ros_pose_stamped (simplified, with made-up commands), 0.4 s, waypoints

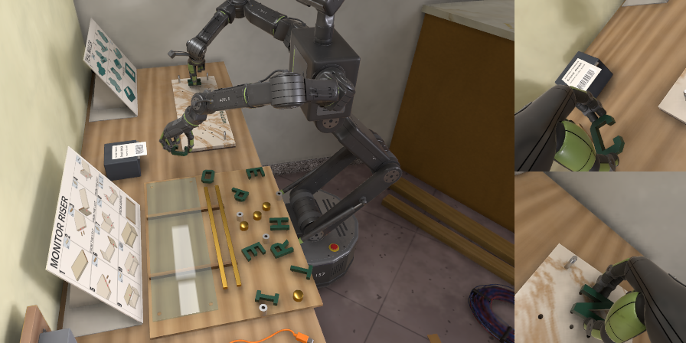R 460 -377 47, 0 0 -100, 0 -100 0, 35, tips 16 21 124, 23 71 125, 7 71 124, -10 43 56, -22 42 51. L 562 176 96, 0 0 -100, -93 37 0, 52, tips 15 -13 124, 23 -80 125, 6 -80 125, -10 -43 56, -22 -42 51. Base. Camera 562 1364 984, -17 -74 -65, -98 21 1
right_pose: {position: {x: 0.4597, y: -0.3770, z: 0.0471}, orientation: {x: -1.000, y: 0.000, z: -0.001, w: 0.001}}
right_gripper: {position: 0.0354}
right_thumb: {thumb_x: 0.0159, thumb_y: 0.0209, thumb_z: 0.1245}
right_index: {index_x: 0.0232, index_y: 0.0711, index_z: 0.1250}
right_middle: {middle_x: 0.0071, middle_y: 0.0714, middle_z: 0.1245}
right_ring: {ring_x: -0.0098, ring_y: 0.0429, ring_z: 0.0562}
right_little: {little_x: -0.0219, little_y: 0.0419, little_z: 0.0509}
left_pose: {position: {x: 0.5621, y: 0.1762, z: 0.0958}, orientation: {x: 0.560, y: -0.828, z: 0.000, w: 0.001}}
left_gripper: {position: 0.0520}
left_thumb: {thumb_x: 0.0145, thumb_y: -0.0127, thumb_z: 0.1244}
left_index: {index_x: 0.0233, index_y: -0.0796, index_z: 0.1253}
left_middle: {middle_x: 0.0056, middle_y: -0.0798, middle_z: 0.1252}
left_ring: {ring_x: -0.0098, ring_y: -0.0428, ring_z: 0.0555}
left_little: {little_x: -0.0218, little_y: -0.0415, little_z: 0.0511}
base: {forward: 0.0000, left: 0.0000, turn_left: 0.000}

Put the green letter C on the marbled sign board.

right_pose: {position: {x: 0.4595, y: -0.3773, z: 0.0386}, orientation: {x: -1.000, y: 0.000, z: -0.001, w: 0.001}}
right_gripper: {position: 0.0208}
right_thumb: {thumb_x: 0.0188, thumb_y: 0.0499, thumb_z: 0.1155}
right_index: {index_x: 0.0219, index_y: 0.0561, index_z: 0.1211}
right_middle: {middle_x: 0.0066, middle_y: 0.0580, middle_z: 0.1201}
right_ring: {ring_x: -0.0100, ring_y: 0.0427, ring_z: 0.0561}
right_little: {little_x: -0.0215, little_y: 0.0420, little_z: 0.0508}
left_pose: {position: {x: 0.5621, y: 0.1762, z: 0.0959}, orientation: {x: 0.560, y: -0.828, z: 0.000, w: 0.001}}
left_gripper: {position: 0.0371}
left_thumb: {thumb_x: 0.0162, thumb_y: -0.0427, thumb_z: 0.1185}
left_index: {index_x: 0.0221, index_y: -0.0645, index_z: 0.1232}
left_middle: {middle_x: 0.0054, middle_y: -0.0645, middle_z: 0.1213}
left_ring: {ring_x: -0.0100, ring_y: -0.0431, ring_z: 0.0552}
left_little: {little_x: -0.0213, little_y: -0.0411, little_z: 0.0515}
